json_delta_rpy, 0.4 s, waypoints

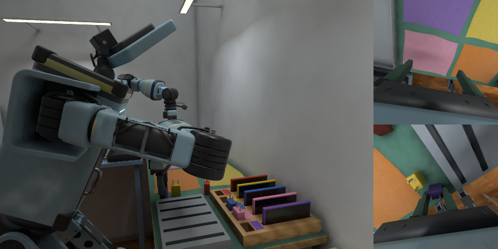R 292 -47 843, 0 1 -100, -39 -92 0, 33. L 387 373 983, 0 0 -100, 0 -100 0, 110. Base. Camera 242 -774 1176, 20 97 -13, 98 -20 -3

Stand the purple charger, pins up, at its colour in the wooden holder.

{"right": {"position": {"x": 0.0, "y": -0.2, "z": 26.8}, "grip": 0.27}, "base": {"forward": -0.1, "left": -0.1, "turn_left": 0.0}}
